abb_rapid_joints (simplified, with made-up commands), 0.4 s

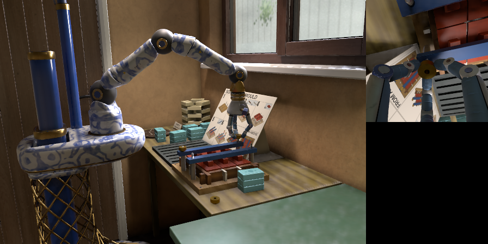R joints 35 48 15 75 -13 58 -155, 568 -245 120, 0 0 -100, -74 68 0, 26, tips 0 -21 146, 19 11 146, -17 10 146. Torso joints 542. Base. Camera -92 -1375 468, 34 92 -21, 93 -35 -4
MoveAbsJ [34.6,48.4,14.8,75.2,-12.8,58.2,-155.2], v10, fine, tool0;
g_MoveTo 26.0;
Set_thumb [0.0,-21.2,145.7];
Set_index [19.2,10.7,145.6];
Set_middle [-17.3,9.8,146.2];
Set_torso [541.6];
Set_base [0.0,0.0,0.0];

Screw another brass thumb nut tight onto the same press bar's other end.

MoveAbsJ [34.5,49.3,14.6,75.5,-13.0,56.9,-155.0], v30, fine, tool0;
g_MoveTo 11.2;
Set_thumb [0.0,-13.0,142.5];
Set_index [8.8,4.1,140.6];
Set_middle [-5.4,3.3,140.6];
Set_base [0.1,0.2,0.0];
